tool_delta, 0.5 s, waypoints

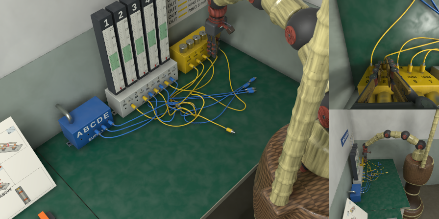R 153 1127 1368, -3 100 4, -70 1 -71, 12. Base. Camera 1186, -5 74 67, 100 6 0

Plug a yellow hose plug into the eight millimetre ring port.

R484499497500499500488 B500500500
